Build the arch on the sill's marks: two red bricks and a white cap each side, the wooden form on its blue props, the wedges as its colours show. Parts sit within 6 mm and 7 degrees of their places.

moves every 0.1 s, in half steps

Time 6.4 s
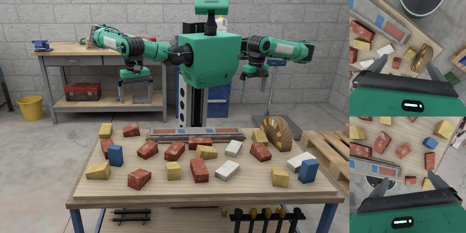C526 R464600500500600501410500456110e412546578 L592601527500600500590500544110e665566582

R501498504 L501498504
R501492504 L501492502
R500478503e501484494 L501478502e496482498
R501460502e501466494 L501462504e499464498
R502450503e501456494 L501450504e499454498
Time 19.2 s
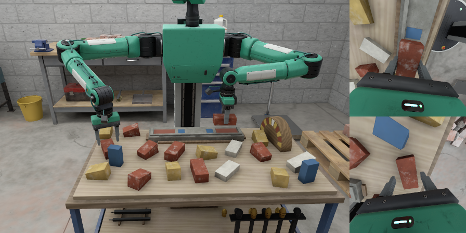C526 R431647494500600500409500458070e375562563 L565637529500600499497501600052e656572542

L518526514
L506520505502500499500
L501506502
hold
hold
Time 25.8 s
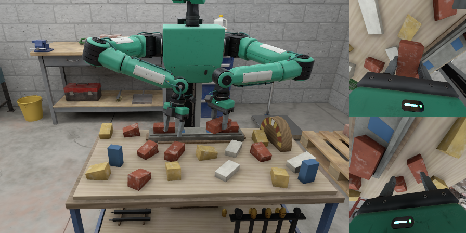C526 R501640500486597481579500439070e422552519 L553629502500600499445501584052e639571529

R523512441488454507500 L554488607502572499500
R519516448489466506500e529502489 L555490608502568499500
R511522467492480503500 L553496605500556500500
R504526485497490502500 L549502596500544500500e554498549
R499518496 L532518566502528499500e534502532
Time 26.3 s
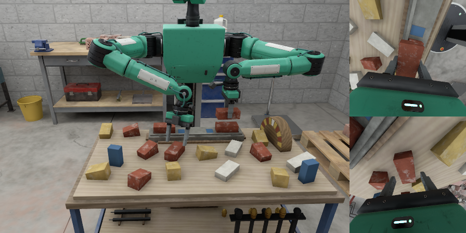C526 R505646490487595472591501458070e428554517 L567629527500600498493502600052e657569542

L515528536502514499500
L504522515
hold
hold
hold
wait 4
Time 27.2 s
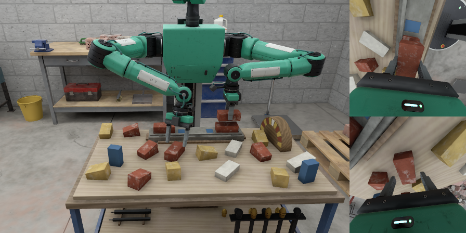C526 R505647490487595472591500458070e428554517 L568633530500600499496501600052e659571544

R497498502 L497498502
hold
R497500502
hold
hold
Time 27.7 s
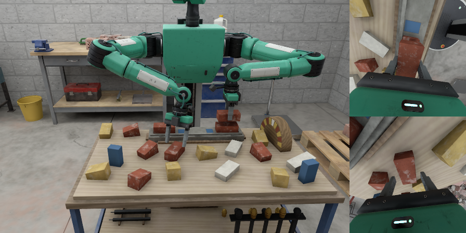C526 R504647490487595472591500458070e428554517 L568633530500600499497501600052e659571544

R498516501 L498506501
R494534499502500499500 L496518501501502502500
R496542498 L497524502
R495536496 L497520502
R499524498 L500512503
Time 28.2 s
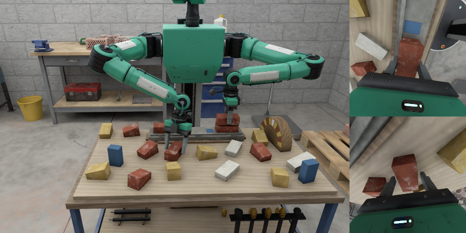C526 R503655489487596473591500458070e428559516 L568639530499600500497500600052e659574544

R498516501499500498460 L500508503500500500518
R498506501499500498460 L500504503
R498500501500500500460
R498498501500500500490
R498494501500500500490 L498494501
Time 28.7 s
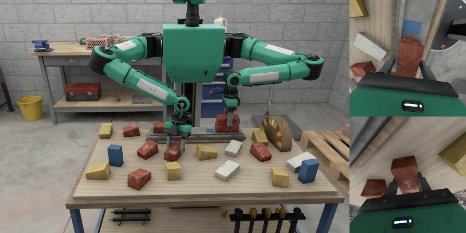C526 R503657489488596473591500458052e428561516 L568640530499600500497500600070e659575544

R498474501500500500490 L500476503
R500448500 L500456500500498500500
R501420504499506498500e492452506 L501446492500490500500
R497404512500514500500e492442509 L503450473500480500500
R487410537500534500500 L505464446500462500500
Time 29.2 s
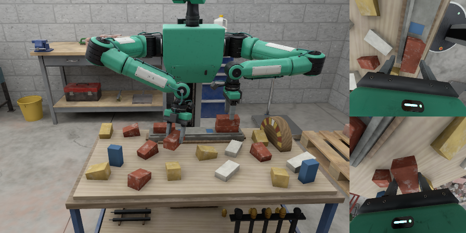C526 R503640491486596474587500451052e426552518 L568629526499600500487500599070e659570544

R478430564500554500500 L506476418500444500500
R470450584500568500500 L508486404499430498500e485490484
R466462595501578502500 L508496404499422498500e477496479
R463470602501582502500 L506518414499422498500e477510479
R465474603501580502500 L506546428500428500500e477526482
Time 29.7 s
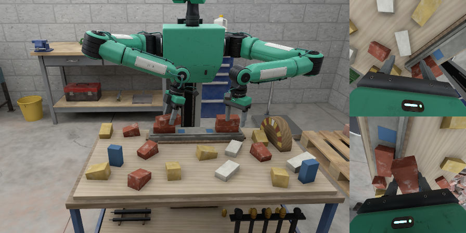C526 R495629513473596488539500408052e422546520 L570629501500600500429500570070e655569540

R468486598501570502500 L504580455500440500500e480538487
R473494587500554500500 L503598480499454498500e485546494
R483514560500534500500 L500588497499474498500
R491528532500518500500 L500562503
R497522512 L500532503
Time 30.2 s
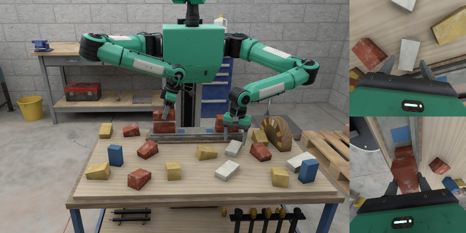C526 R490632529470595499505500400052e418549522 L571650497501600501412500547070e651579539

R499508506
L498498501
L500498503
hold
hold
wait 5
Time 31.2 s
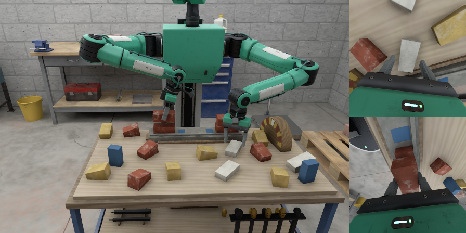C526 R490633529470595499505500400052e418550522 L571650497500600500412500548070e651580539

R501508502501500502500 L500512503
R501520502 L500528503
R500524500e511510494 L500534503
R500520500 L500530503
R500514503 L500522503
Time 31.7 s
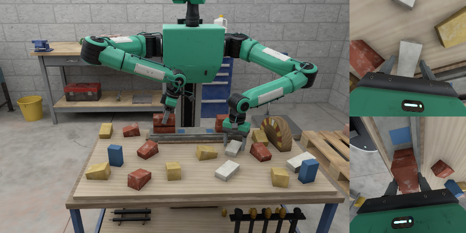C526 R490638529470595499504501400052e420552521 L571657497501600500412500548070e651583539

R500510503500502500518 L500514503500500500460
R500504503 L500504503500500500460
L500500503500500500460
L500498503500500500490
L500496503500500500490
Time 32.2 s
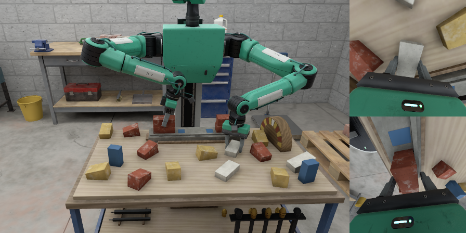C526 R490639529470595500504501400070e420553520 L571659497501600501412500548052e650584539

L500476503500500500490
L501450502
L500416500
L501390504500506500500
L498380517498528501500
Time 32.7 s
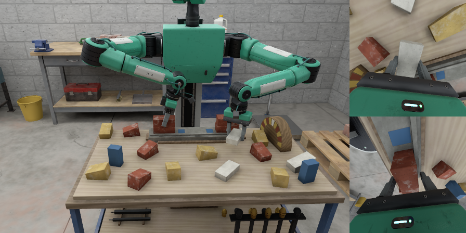C526 R490639529470595500504501400070e420553520 L571640498500600500414500551052e652577539

R500496503 L496390535500552500500
R502484503 L496414558500570500500e517452510
R507468502 L494436576500578500500
R512456499500498500500 L494456592500582500500
R516452495500496500500 L492468596500578500500
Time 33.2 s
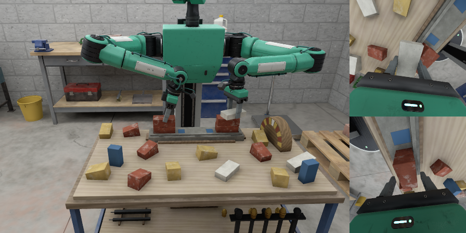C526 R491632529470595500505501400070e420550521 L569622516500600499464501593052e657566542

R527466480499494498500 L492482590502566499500
R539486461500492497500 L494494579502550499500
R553500443501486494500 L495514554500532500500
R562502432501482492500e544506482 L496528528500516500500
R568504427501478492500e548504481 L497522510
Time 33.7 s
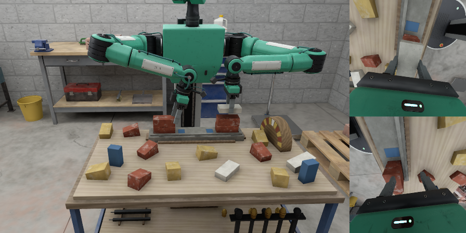C526 R504630515474597497516502401070e428549517 L568625530500600499497501600052e659567544

R570504426500476490500 L498508504
R568506427500474490500
R568506427502472489500
R568506427503470488500
R570506426503470488500
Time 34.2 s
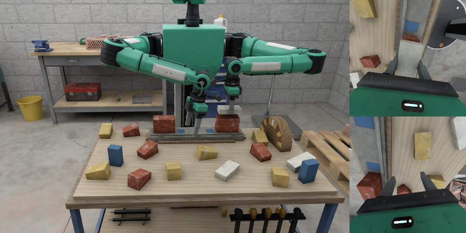C526 R523632495484599495540502409070e441553513 L568625530500600499497501600052e659568544

R568510427503470488500e553522488
R568510427504470489500e557520490
R568510427504470489500
R568512427504472489500
R566514428504474492500
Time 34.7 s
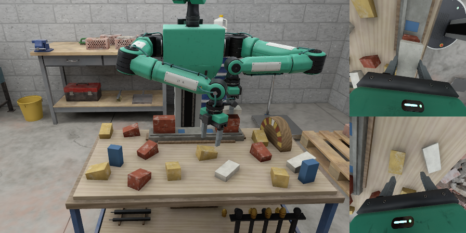C526 R541635475495600498563501422070e457559510 L568625530500600499497501600052e659568544

R565518430504476492500
R561526435504478492500
R555532439502482493500
R538544457502488496500e578538512
R522552476500492497500
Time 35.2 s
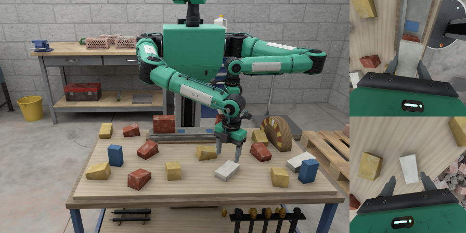C526 R555644459500600502575501434070e479570511 L569625530500600499497501600052e659568544

R507550490
R500538500
R497520502
hold
hold
hold
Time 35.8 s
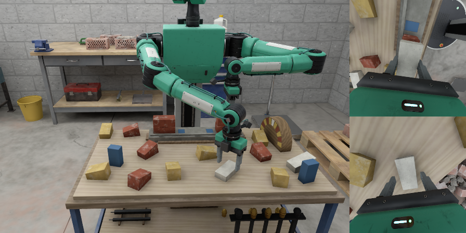C526 R556652459500600501575501434070e482575512 L569625530500600499497501600052e659568544

hold
hold
R497496502 L496496501
hold
R497496502
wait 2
R498512504500498500500 L498506501
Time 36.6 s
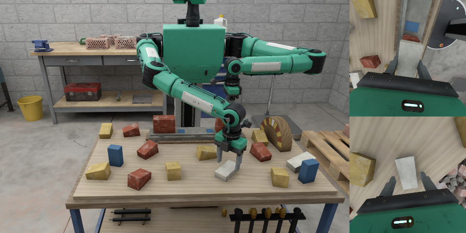C526 R556651458500600501575500434070e482575512 L568625530500600499497501600052e659568544

R498528504500498497500 L497516502
R498534504 L497520502
R497530502 L497518502
R498520501 L500512503
R500512503500500500460 L500508503498500501518
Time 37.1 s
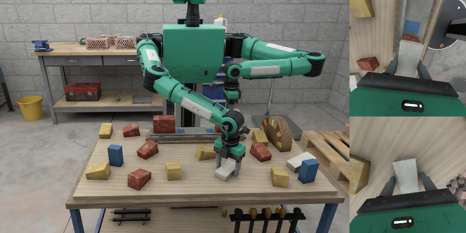C526 R556659459501600501576500435070e483580513 L568631530500600500497500600052e659571544

R498504504500500500460
R497500502500500500460
R497498502500500500490
R497496502500500500490 L497496500
R497476502500500500490 L498478501e499484498
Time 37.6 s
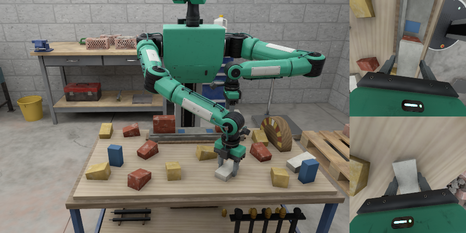C526 R556659459501600502576500435051e483580513 L568631530500600499497501600070e659571544

R497448502 L500460500500498500500e503474500
R495418504 L509456488500492500500
R490404513500504500500e479444488 L521468472502486499500
R466414535500512500500e439442485 L541482445500474500500
R443432560500518500500e403450487 L557496423500462500500
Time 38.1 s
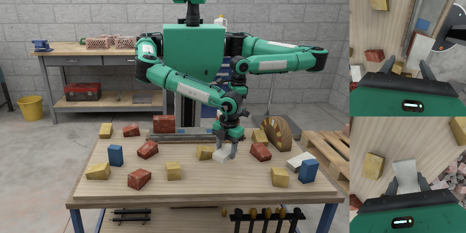C526 R552640463501600501572500431051e475568510 L575623521499600499482501598070e662566547

R421450581500524500500e382460493 L564502412500450500500
R409456592500528500500e381464501 L565504410500442500500
R406462598501534502500e381466511 L568506410500436500500
R407466599503536500500e389470518 L568508410499434498500
R407470599503538500500e393472524 L568506410499432498500
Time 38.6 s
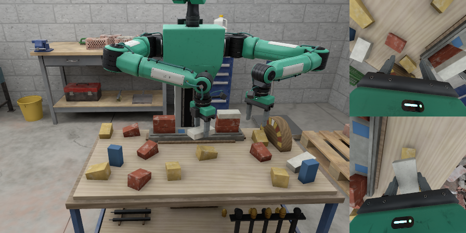C526 R529630488501600500550499413051e443558512 L593625496499600500433499574070e667567552

R404472599503540500500e394474531 L564506412499430498500
R404472599501540502500 L564508412499430498500
R404474599501538502500 L563508411499430498500
R404474599501534502500 L565508410499430498500
R407478599503532500500e403490554 L566510408499432498500e472502469
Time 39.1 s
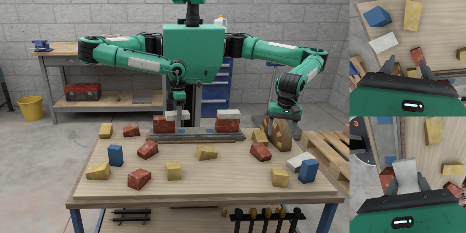C526 R504623513501600500518500402051e415552523 L611627472499600501402499518070e664568549

R412484593502526499500e413490557 L568512407499438498500e468502464
R424492582500520500500e423496554 L568512407499442498500e459506458
R446510558501512502500e450510537 L563516411499450498500e450510450
R471526531501506502500e473516517 L558520417499462498500
R490522513 L540528443499476498500
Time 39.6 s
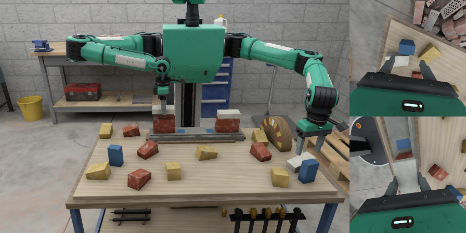C526 R490626529501600500505500400051e399552535 L628631449499600501403499474070e654569539

R496506505 L520534470499488498500
L506522491
hold
L498496501
hold
